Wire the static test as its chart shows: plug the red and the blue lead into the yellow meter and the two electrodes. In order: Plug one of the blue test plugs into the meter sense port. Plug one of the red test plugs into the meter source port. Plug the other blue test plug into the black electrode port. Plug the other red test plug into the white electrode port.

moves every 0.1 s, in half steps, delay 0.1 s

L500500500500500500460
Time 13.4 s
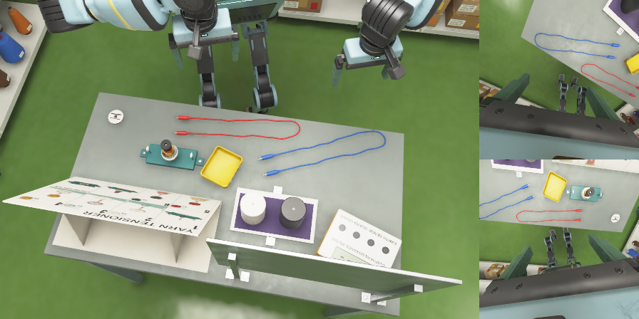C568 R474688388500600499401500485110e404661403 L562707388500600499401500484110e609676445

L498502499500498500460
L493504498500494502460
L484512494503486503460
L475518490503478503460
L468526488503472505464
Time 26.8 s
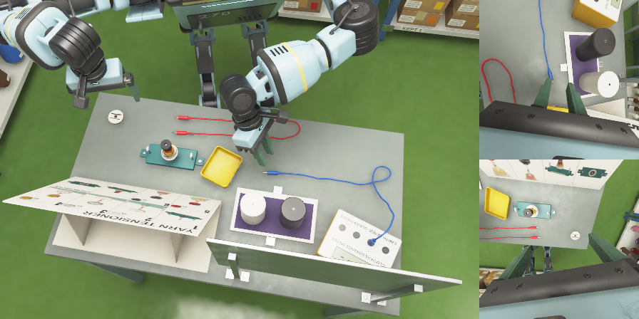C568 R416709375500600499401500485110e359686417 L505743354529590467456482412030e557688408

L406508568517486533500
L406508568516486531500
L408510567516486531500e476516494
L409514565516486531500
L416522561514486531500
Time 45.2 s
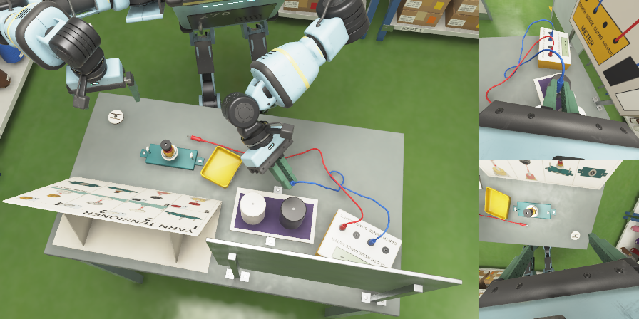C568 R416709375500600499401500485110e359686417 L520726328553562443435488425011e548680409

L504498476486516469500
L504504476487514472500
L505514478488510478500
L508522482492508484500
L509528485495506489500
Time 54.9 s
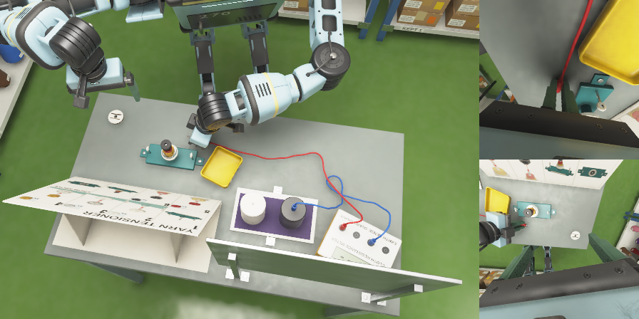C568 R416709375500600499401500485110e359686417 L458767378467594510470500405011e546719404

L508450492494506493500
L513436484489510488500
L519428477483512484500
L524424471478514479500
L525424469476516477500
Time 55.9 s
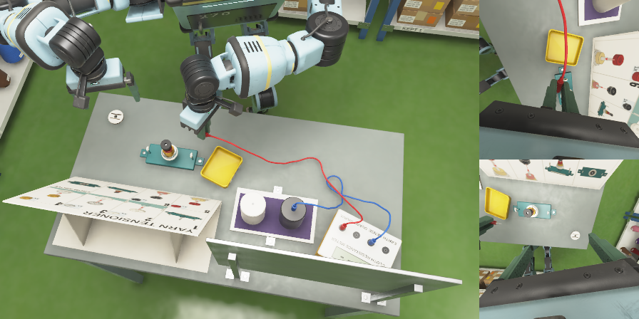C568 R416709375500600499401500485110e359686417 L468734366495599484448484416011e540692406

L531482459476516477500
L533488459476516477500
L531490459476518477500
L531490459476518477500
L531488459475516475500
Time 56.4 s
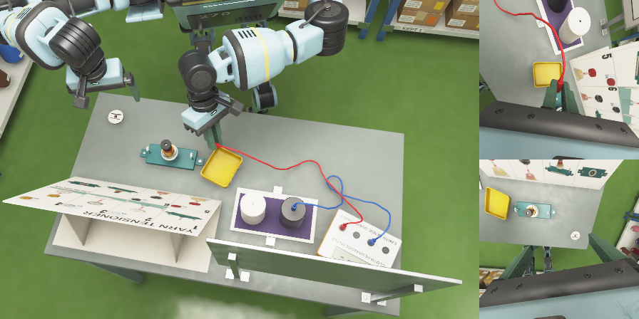C568 R416709375500600499401500485110e359686417 L476729355511592462432479430011e540686407

L531490459476516477500
L531490459476516477500
L531492461476516477500
L529494461476516477500
L529496461476516477500
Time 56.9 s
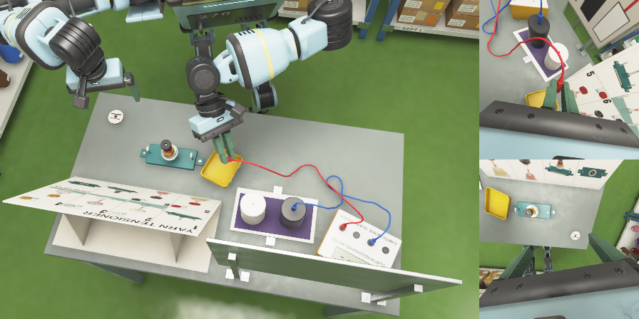C568 R416709375500600499401500485110e359686417 L484727344522576439418481446011e543683408

L529498460476518477500
L529498460476518477500
L527498462476516477500
L527498462476516477500
L525500462478516477500
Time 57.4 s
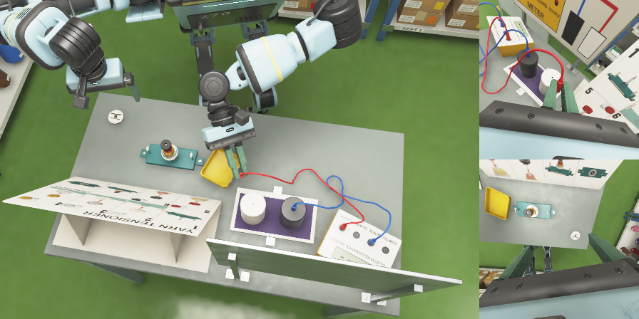C568 R416709375500600499401500485110e359686417 L492726333525555420408489463011e547682409

L524508465480514480500
L519516468483512484500
L514524474489508488500
L509526479492504494500
L505522486
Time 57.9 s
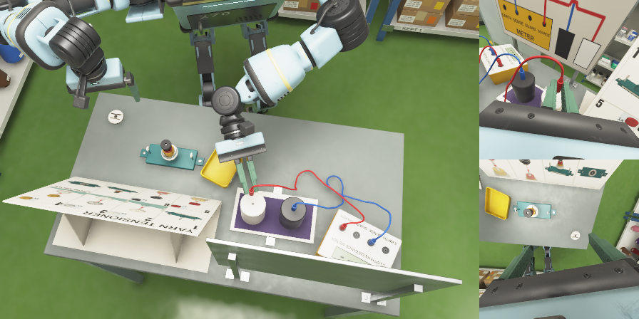C568 R416709375500600499401500485110e359686417 L498729324523537410403500475011e549684408

L502516493
hold
L500502500
hold
hold
L500506500
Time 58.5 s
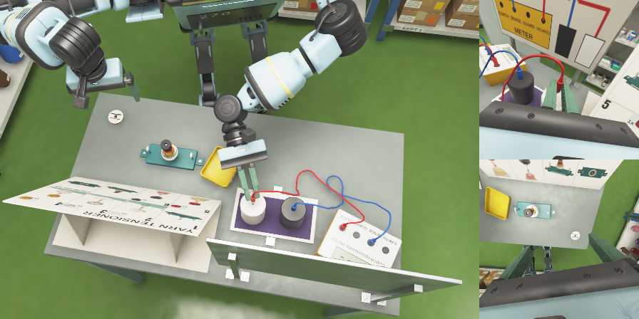C568 R416709375500600499401500485110e359686417 L498732322523535409403500476011e549687407

L500514498
L500516498500502498500
L500512498
L500506500500500500500
hold
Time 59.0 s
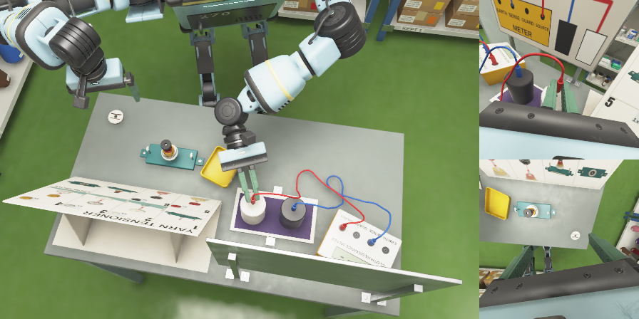C568 R416709375500600499401500485110e359686417 L498735321522534409403501476011e549688407

hold
L498502500
L498506500
L498510500
L500510500
L500514500
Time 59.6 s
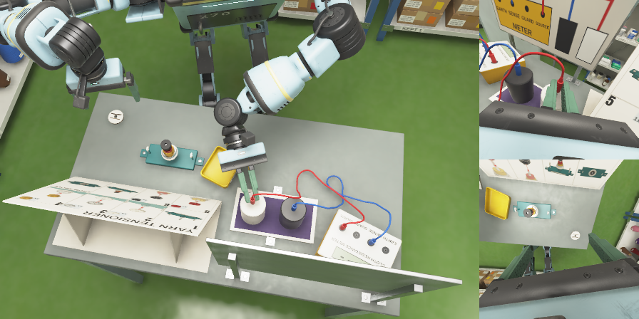C568 R416709375500600499401500485110e359686417 L498736322523535409403500476011e548689406

L500520500
L500526500e495510497
L500528500e493508498
L500532500
L500534500
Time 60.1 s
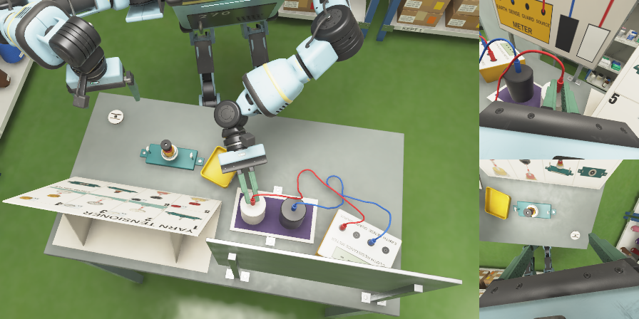C568 R416709376500600499401500485110e359686417 L498739322523532408403500476011e547690406

hold
L500526500
L500512500
L500500500
L500496500
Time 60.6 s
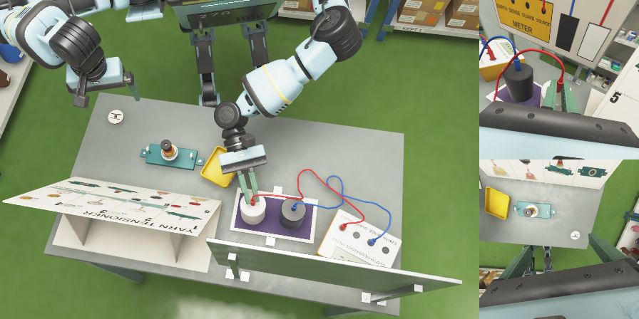C568 R416709376500600499401500485110e359686417 L498739322523532408403500476011e547691406

hold
L498500500
L498502500
hold
hold
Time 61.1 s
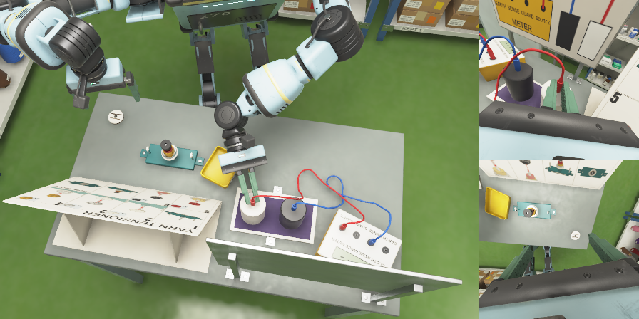C568 R416709375500600499401500485110e359686417 L498739322523534409403500476011e547690406

L498504500500500500515
hold
L500502500
hold
L501498504
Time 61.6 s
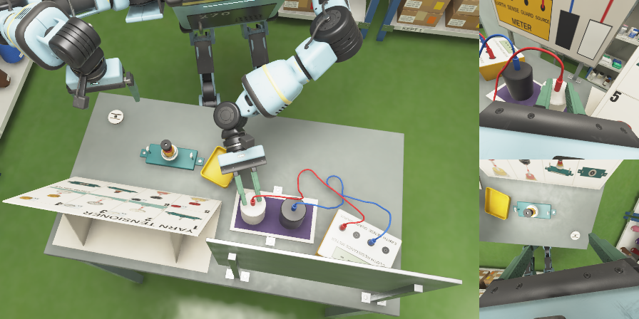C568 R416709375500600499401500485110e359686417 L498740322523534409403500476026e547691406

L498496509
L496490517
L493484531502500501500
L492472539507500502534
L489456544513500503500
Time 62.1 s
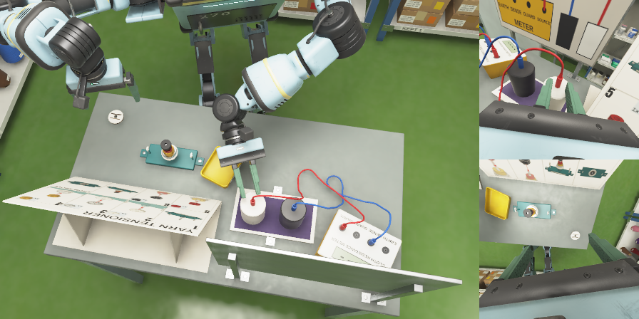C568 R416709375500600499401500485110e359686417 L497737327522536409403500476026e548688407

L487436545517500504500
L489422544524500506500
L490420542527500508500
L490428540524500506500
L491442531520500505500
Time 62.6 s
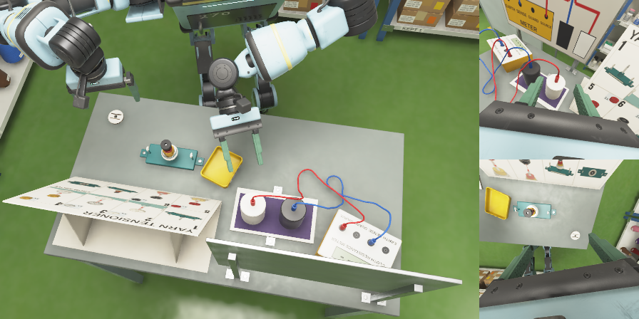C568 R416709375500600499401500485110e359686417 L494721338520551417403500476060e553675412

L495462520513498503500
L497480511507498502500
hold
hold
hold
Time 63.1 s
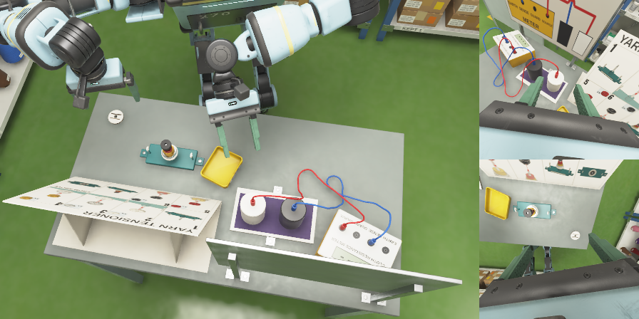C568 R416709375500600499401500485110e359686417 L493712343519561423403500476060e553670414

hold
hold
hold
hold
hold
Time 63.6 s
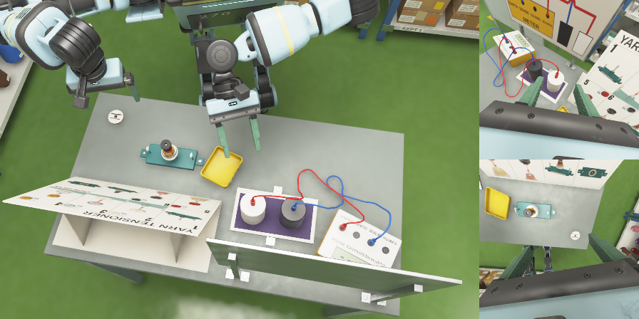C568 R416709375500600499401500485110e359686417 L493712343519560423403500476060e553670414

hold
hold
hold
hold
hold
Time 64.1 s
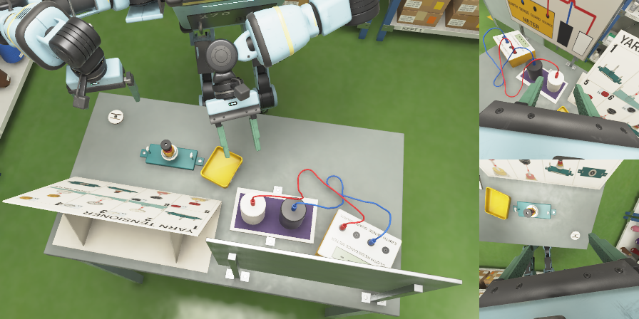C568 R416709375500600499401500485110e359686417 L493712343519560423403500476060e553670414

done
